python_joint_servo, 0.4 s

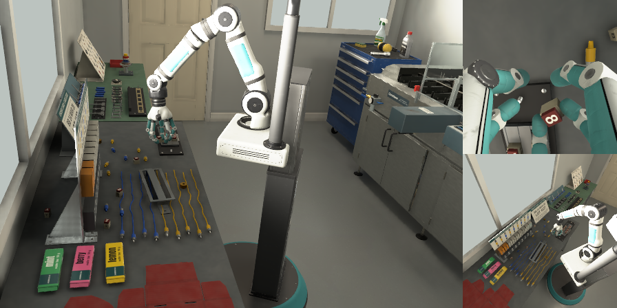R joints -6 19 123 10 46 32, 452 71 90, -15 11 -98, 81 -55 -18, 47, tips 0 -31 146, 30 -10 146, 19 25 147, -19 25 147, -30 -10 146. Torso joints 693. Base. Camera -221 1751 883, 19 -89 -42, -97 -24 8
arm.servo_j([-0.097, 0.325, 2.153, 0.174, 0.808, 0.566])
arm.gripper.move(0.047)
arm.move_thumb(0.000, -0.031, 0.146)
arm.move_index(0.030, -0.010, 0.146)
arm.move_middle(0.019, 0.025, 0.147)
arm.move_ring(-0.019, 0.025, 0.147)
arm.move_little(-0.030, -0.010, 0.146)
torso.move(0.693)
base.move(0.000, 0.000, 0.000)

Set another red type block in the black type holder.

arm.servo_j([0.110, 0.352, 2.160, 0.219, 0.742, 0.804])
arm.gripper.move(0.046)
arm.move_middle(0.017, 0.025, 0.147)
arm.move_ring(-0.017, 0.026, 0.146)
